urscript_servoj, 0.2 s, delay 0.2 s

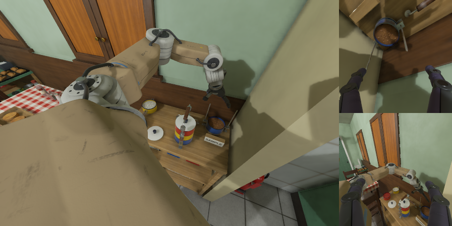R joints 94 33 -38 125 -49 10 -143, 278 19 1482, 5 99 -10, 99 -6 -12, 126, tips 0 -74 146, 0 74 147. L joints 96 46 -108 83 -55 -15 41, 566 385 1038, 50 6 -86, -11 99 1, 126, tips 0 73 146, 0 -72 146. Torso joints 618. Base. Head 60 47. Camera 58 69 1488, 34 59 -73, 87 -50 0
servoj([1.6336, 0.5808, -0.6559, 2.1857, -0.8487, 0.1669, -2.4988]) # right
rq_move(0) # right
set_thumb([0.000, -0.074, 0.146]) # right
set_index([0.000, 0.074, 0.147]) # right
servoj([1.6836, 0.8031, -1.8785, 1.4471, -0.9600, -0.2685, 0.7237]) # left
rq_move(0) # left
set_thumb([0.000, 0.073, 0.146]) # left
set_index([0.000, -0.072, 0.146]) # left
set_torso([0.618])
set_base([0.000, 0.000, 0.0000])
set_head([1.0454, 0.8159])

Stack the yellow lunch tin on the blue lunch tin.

servoj([1.6338, 0.5806, -0.6566, 2.1837, -0.8493, 0.1673, -2.5000]) # right
servoj([1.7245, 1.0246, -1.8525, 1.6359, -1.1116, -0.3706, 0.9367]) # left
set_base([0.000, 0.000, 0.0001])
set_head([1.0428, 0.8138])
